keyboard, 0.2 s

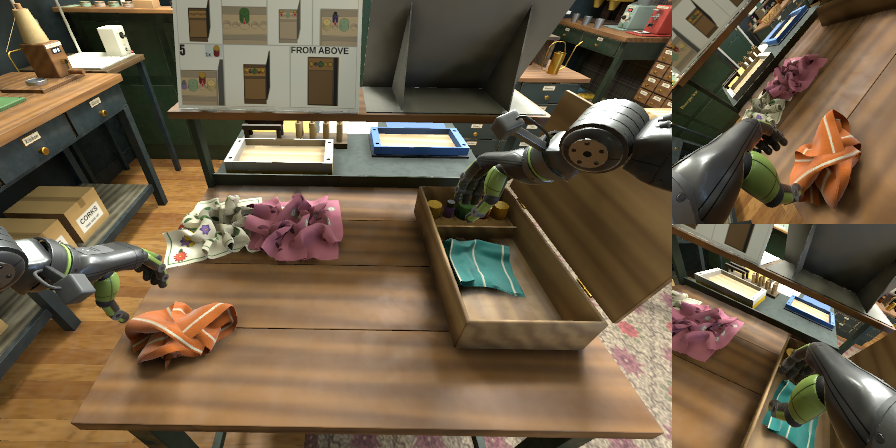R 238 331 445, -29 96 2, 2 -1 100, 40, tips 15 20 124, 21 74 125, 4 75 125, -13 75 122, -28 77 109. L -322 434 319, 0 100 1, -36 1 -93, 60, tips 14 -9 124, 21 -84 126, 4 -84 125, -13 -84 122, -28 -87 109. Base. Head 0 40. Camera 538, 1 65 76, 100 -1 0

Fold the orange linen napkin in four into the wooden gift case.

R> a18 r6 s15 e1 j5 L> a5 f17 s2 x1
